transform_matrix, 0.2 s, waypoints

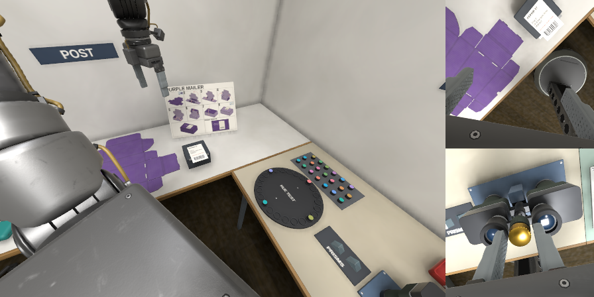R 366 -382 1070, 0 0 -100, -52 -85 0, 34. L 372 529 1269, 0 0 -100, 0 -100 0, 110. Base. Head 37 44. Camera 116 50 1465, 58 44 -69, 60 -80 0
right matrix: 0.853 -0.522 0.000 0.366 -0.522 -0.853 0.002 -0.382 -0.001 -0.002 -1.000 1.070; gripper: 0.034
left matrix: 1.000 0.000 0.000 0.372 0.000 -1.000 0.000 0.529 0.000 0.000 -1.000 1.269; gripper: 0.110
base: 0.000 0.000 0.000
head: 0.648 0.765

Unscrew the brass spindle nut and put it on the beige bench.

right matrix: 0.720 -0.694 0.000 0.366 -0.694 -0.720 0.002 -0.382 -0.001 -0.002 -1.000 1.069; gripper: 0.040
